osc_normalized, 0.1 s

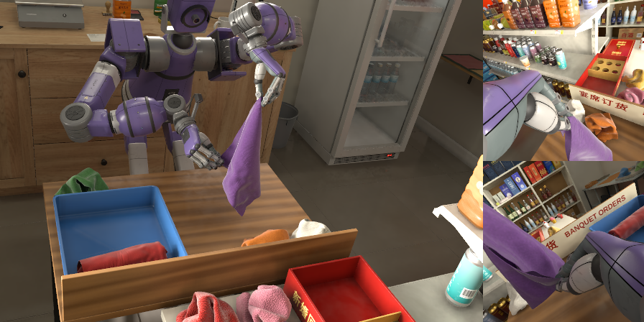R 567 -6 166, 53 72 -45, 81 -59 2, 0, tips 13 41 125, 20 52 126, 4 49 125, -13 47 121. L 620 67 383, 26 -22 -94, -65 -76 0, 0, tips 14 -40 125, 22 -52 126, 4 -48 126, -13 -47 121. Base. Camera 1686 -533 927, -75 40 -52, 38 91 16

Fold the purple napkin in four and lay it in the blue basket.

[-0.006, -0.036, 0.024, -0.045, 0.032, 0.054, 1.00, 0.000, 0.000, 0.000, 0.000, 0.000, 0.000, 0.000, 0.000, 0.000, 0.000, 0.000, 0.000, -0.019, 0.043, -0.017, 0.002, -0.005, -0.107, 1.00, 0.000, 0.000, 0.000, 0.000, 0.000, 0.000, 0.000, 0.000, 0.000, 0.000, 0.000, 0.000, 0.000, 0.000, 0.000]
